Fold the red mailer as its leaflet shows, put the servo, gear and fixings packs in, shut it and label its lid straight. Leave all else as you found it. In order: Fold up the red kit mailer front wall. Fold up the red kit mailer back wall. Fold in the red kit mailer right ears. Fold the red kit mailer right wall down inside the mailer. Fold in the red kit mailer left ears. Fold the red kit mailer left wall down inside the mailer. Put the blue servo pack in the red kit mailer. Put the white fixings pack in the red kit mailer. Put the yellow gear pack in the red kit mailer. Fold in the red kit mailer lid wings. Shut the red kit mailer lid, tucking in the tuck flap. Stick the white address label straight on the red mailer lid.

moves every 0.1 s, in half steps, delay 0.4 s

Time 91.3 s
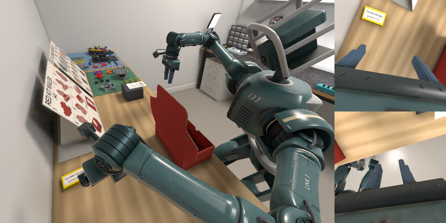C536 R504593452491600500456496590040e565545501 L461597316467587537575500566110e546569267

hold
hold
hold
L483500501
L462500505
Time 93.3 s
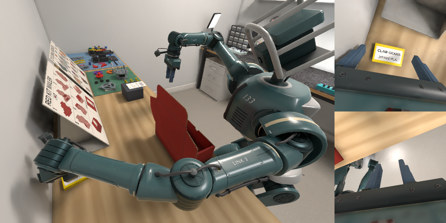C536 R506593456491600501463496593040e571545499 L425620327470587540580500561110e515578294

L504540494
L503542496
L502536499
L500522500
L500522500499500498460
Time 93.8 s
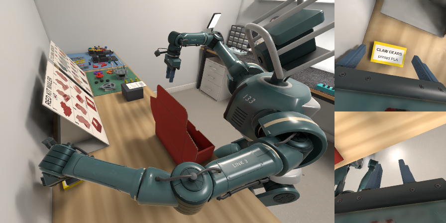C536 R506593456491600501463496593040e571545499 L425624327470587540580500561110e516580293

L500522500499500498460
L500522500499500498460
L500522500498500496460
L500524500496500497460
L500522500497500499490
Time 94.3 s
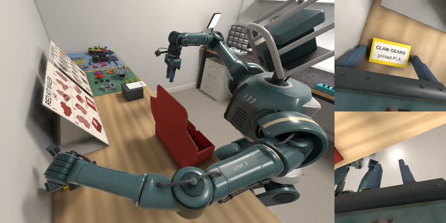C536 R507593456491600501463496593040e571545499 L425629327469586540579500561104e517583292

L500512500499500498490
L500490500496500497490
L498468501
L499448503
L501456502
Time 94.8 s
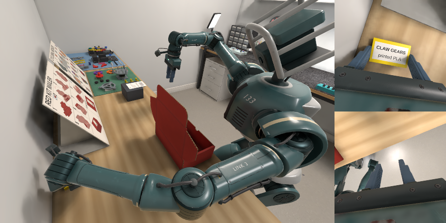C536 R506593456491600501463496593040e571545499 L425629326468586541579500561084e517583291

L499480498
hold
hold
hold
L500476500
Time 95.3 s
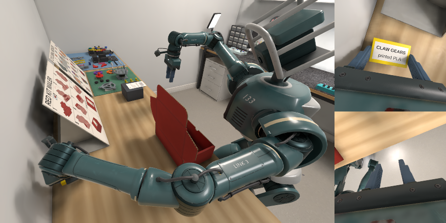C536 R506593456491600501463496593040e571545499 L425621327469587539579501561084e516579292

L500448500
L501416502
L507404501
L534410497
L567432492
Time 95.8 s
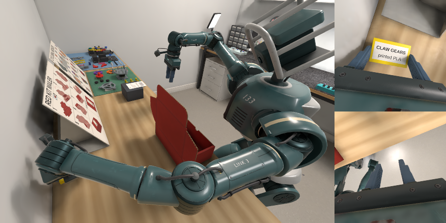C536 R506593455491600501463496593040e571545499 L425617326469587539579500561084e516578292

L591464487e561490400
L603492488502502499500e571500402
L591504492
L566506495
L535502499
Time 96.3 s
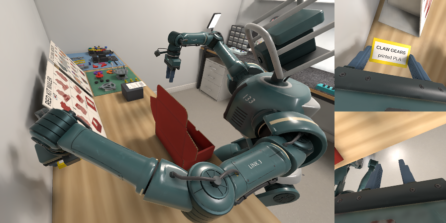C536 R506593456491600501463496593040e571545499 L435596325469587539579501561084e520569285

hold
hold
L500502500
hold
hold
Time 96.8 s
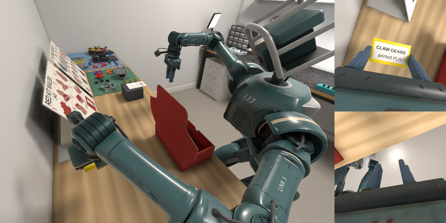C536 R506593456491600501463496593040e571545499 L453597324469587540580501560084e534569268

B499498503
B496495510
B492490519
B489484530
B486478539
B482473549
B479470555
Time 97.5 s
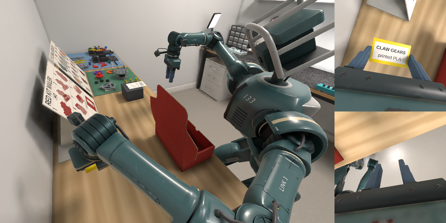C536 R506593455491600501461496592040e570545499 L454597322469587539579500561084e536570268

B478466561
B477464564
B476463567
B476462568
B476463567
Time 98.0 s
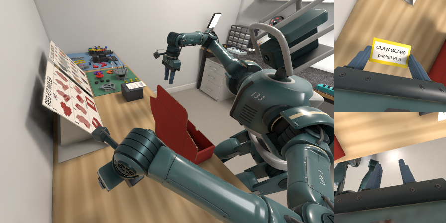C536 R505593450491600500448496585040e561545503 L474597310463587534568500573084e564570269

B477464565
B478466561
B480469556
B483474548
B486479539
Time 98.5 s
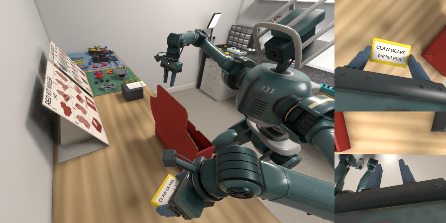C536 R505593441492600498428496569040e546545507 L510597299456587524548500588084e606570281

B489484530
B492489520
B496495510
hold
hold
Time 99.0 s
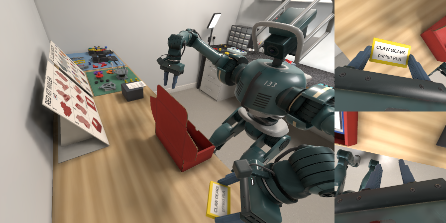C536 R506593435492600496417496555040e533545507 L537597296452587515531500595084e637570297

hold
hold
hold
L493502519500494500500
L484506541500486500500
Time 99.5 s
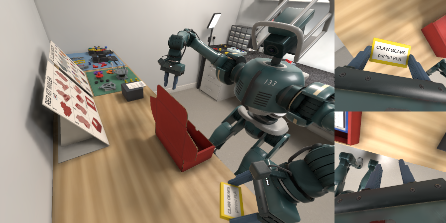C536 R506593433492600496414496551040e531545506 L544597295452587513526500596084e643570301

L475508568500478500500
L470510585500470500500
L465512594500468500500
L463514595501468502500
L465512594501468502500
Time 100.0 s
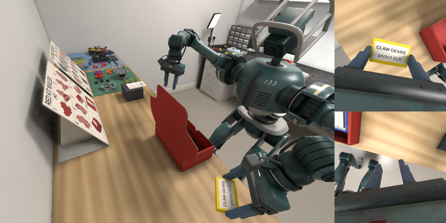C536 R506593433492600496414496551040e531545506 L543598300451587511522500598084e642569301

L467512593500468500500e439474520
L464512597500468500500
L465512594500468500500
L463514595501466502500
L464514592501468502500
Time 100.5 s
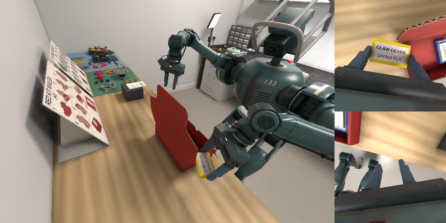C536 R506593433492600496414496551040e531545506 L533601327450587495490500599084e632567303

L469528588500470500500
L472546580500472500500
L482572551501482502500
L492590524501492502500e472538516
L499586507e487538504
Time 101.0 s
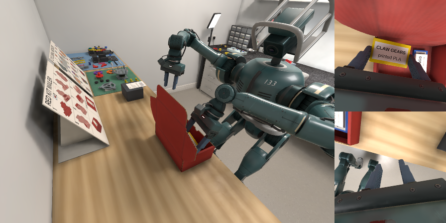C536 R506593433492600496414496551040e531545506 L524605352454586480461500592084e610561314

L502570504e494528501
L503546501e497522499
L504538498499500494517e495518503
L504538498
L505538497495500489500
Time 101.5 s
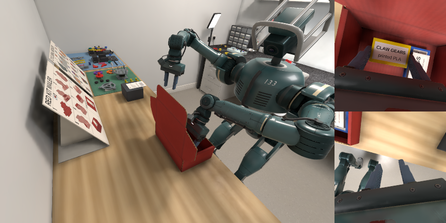C536 R506593433492600496414496551040e531545506 L521625362456586475450500587084e597568322

L504536498
L504532498
L504512500
L504484500
L505440502
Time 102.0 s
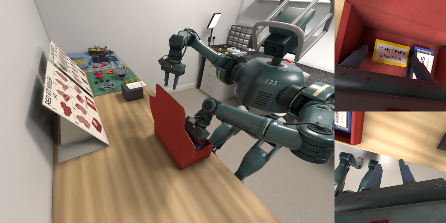C536 R507593433492600496414495551040e531545506 L521626362452585478450495586100e599570321

L503402501
L505406502
L503434501
L500466500
hold
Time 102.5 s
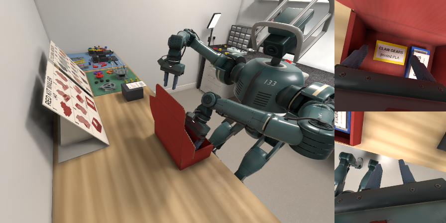C536 R506593433492600496414496551040e531545507 L521618362456586476450498587101e598567322

hold
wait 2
R497496493496510495500 L516484501500502500500
R492490484489524490500 L533468500500510500500
R489482472481538483500 L545454474499528498500
R485476465476548478500 L552450442499546494500e589490440
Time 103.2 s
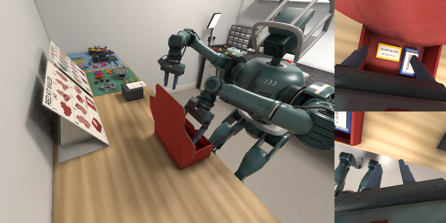C536 R506593433492600496414496551040e531545506 L522606363457587475450500587101e599560323

R486474460475552474500 L555450425499556494500
R484474461475554470500 L555452420499560494500
R482474462477554466500 L549454421501560493500
R483474459481552465500 L543456422501562493460
R483474459484550461500e493498481 L521462432499566494460
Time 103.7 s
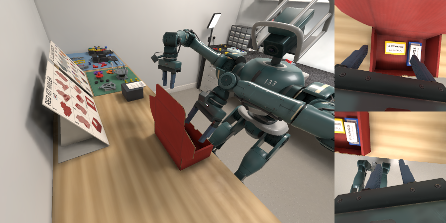C536 R504589428501599484430513571040e530546505 L531598357454587483468501595101e611557315

R484474461485548459500 L494468445499568494460
R482476462484548457500 L466476461498570492460
R482476462486546456500 L447484472497570493461
R483476464490540456500 L440488480497564495500
R486478467491536458500 L440490482497560495500
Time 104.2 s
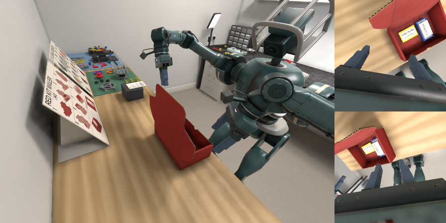C536 R500582417518590460480543588040e528547501 L542585337457590510525502597088e632561304

R485478465492536455500 L448490485498552496500
R483476464493536452500 L459492489498542496500
R484474461495534447500 L474496492499526498500
R486474460496532444500
R486474460497530442500 L498500496498502501500
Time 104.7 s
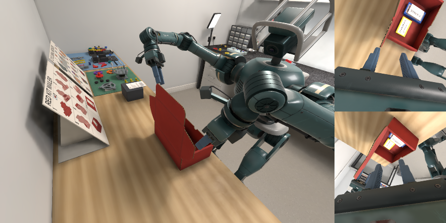C536 R495576407531574441535549580040e525549496 L529580329475592530576499565043e612560313

R484474461497528442500
R484480468497522448500
R490484474499516461500
R495490485500510476500
R497496495
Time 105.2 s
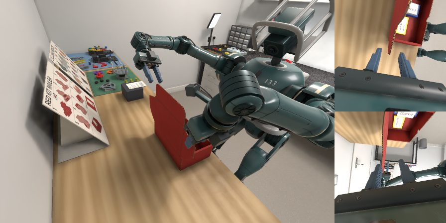C536 R491569398541555427573527562040e522553487 L523579327484592534588498547040e601557322

hold
R500500500
hold
hold
R507506488 L497512504
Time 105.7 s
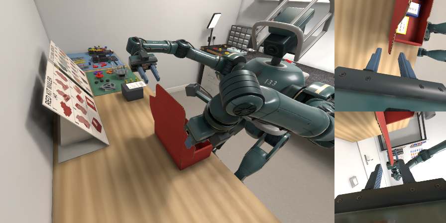C536 R488565391546537419587498549040e520556481 L523579327483593534588499547040e601557322

R514512473499500503500 L495526509
R524520457e499500489 L493544514501498497500
R529524449499500503500e502496486 L491552518
R527522454 L492546515500498500500
R519514466498500501500 L494532512500498500500
R510508484 L496518506
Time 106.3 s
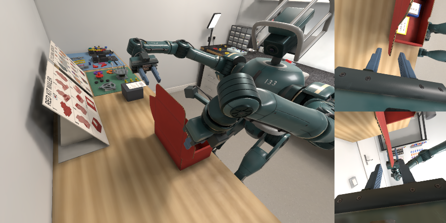C536 R489566388546537419587499549040e520556481 L523581328483593534588499547040e601559322

hold
R500500500
R500500500500500500460 L500498500500500500460
hold
R500500500
